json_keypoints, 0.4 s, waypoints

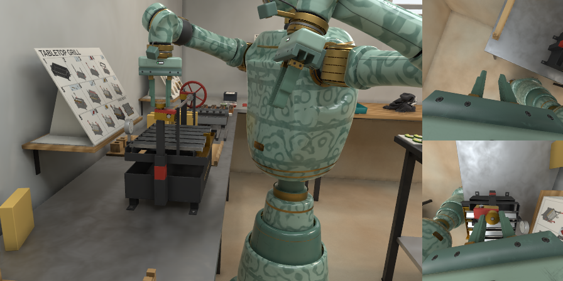R 505 39 332, 1 0 -100, 96 -27 1, 29. L 400 431 391, 37 0 -93, -32 -94 -13, 28. Base. Camera 769 944 484, -41 -87 -27, -91 41 3
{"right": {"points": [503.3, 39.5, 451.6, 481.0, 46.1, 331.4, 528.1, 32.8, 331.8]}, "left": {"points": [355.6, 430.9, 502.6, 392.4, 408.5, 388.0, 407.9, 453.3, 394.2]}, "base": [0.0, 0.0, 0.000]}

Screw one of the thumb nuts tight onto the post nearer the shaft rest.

{"right": {"points": [503.8, 39.3, 451.5, 499.8, 48.6, 331.5, 508.4, 30.5, 331.5]}, "left": {"points": [355.6, 431.0, 502.5, 392.4, 408.6, 388.0, 407.9, 453.4, 394.2]}, "base": [0.2, 0.0, 0.000]}
